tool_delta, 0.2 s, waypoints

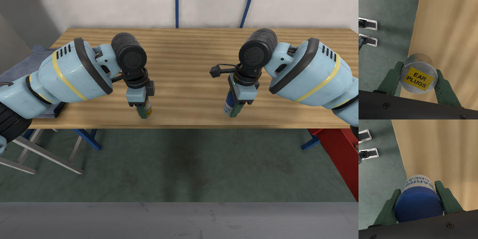R 183 399 335, -1 100 0, -2 0 100, 58. L -122 408 333, 0 100 -1, 0 1 100, 52. Base. Head 0 55. Camera 1276, 0 82 57, 100 0 0

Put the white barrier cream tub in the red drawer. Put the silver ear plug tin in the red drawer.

R500500500500500500497 L499500500500500500495 B497483500
